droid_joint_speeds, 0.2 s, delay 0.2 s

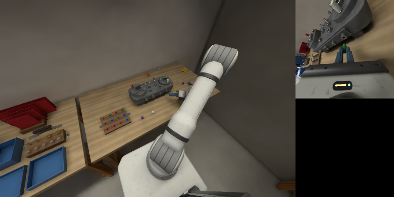R joints 63 46 113 74 64 -109, 445 -321 75, 74 47 -49, 5 -76 -65, 10. Torso joints 557. Base. Head -26 49. Camera -7 116 725, 59 -28 -76, -44 -90 0

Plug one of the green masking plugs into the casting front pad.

[-0.08, 0.02, -0.07, 0.05, -0.02, 0.06, 1.00, 0.000, 0.000, 0.000, 0.00, 0.00, 0.00]
